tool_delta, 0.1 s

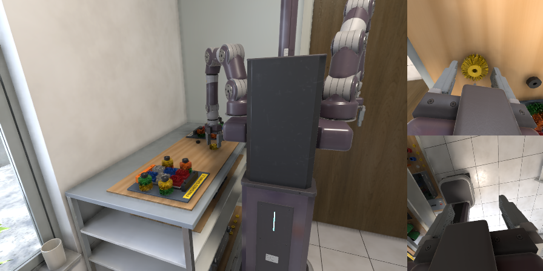R 674 303 1003, 0 100 0, 93 0 -38, 94. L 37 454 1206, 0 100 -1, -74 1 67, 70. Base. Camera 494, -2 31 95, 100 5 0

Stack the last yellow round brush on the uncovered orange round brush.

R500500500 L500500510500500500500 B500500500
